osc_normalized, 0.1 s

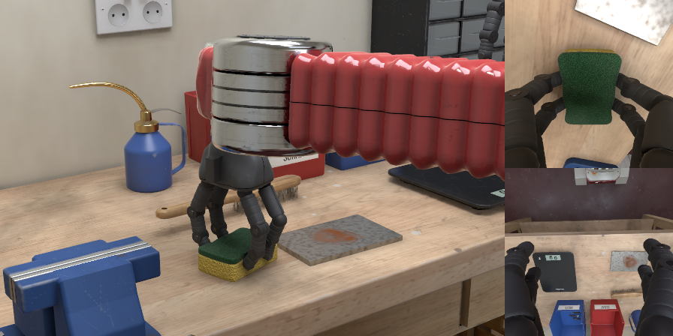R 473 -120 282, 0 0 -100, 0 100 0, 126, tips 18 -74 147, 18 74 147, -18 74 147, -18 -74 147. L 661 207 25, 0 0 -100, -96 -29 0, 52, tips 18 34 146, 18 -34 147, -18 -34 147, -18 34 147. Camera -183 749 459, 79 -53 -31, -56 -83 -1

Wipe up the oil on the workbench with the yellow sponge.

[0.000, 0.000, 0.000, 0.000, 0.000, 0.000, -1.00, 0.000, 0.000, 0.000, 0.000, 0.000, 0.000, 0.000, 0.000, 0.000, 0.000, 0.000, 0.000, 0.000, 0.000, 0.000, 0.000, 0.000, 0.000, 0.14, 0.000, 0.036, 0.008, 0.000, -0.031, 0.006, 0.000, -0.031, 0.006, 0.000, 0.031, 0.006]
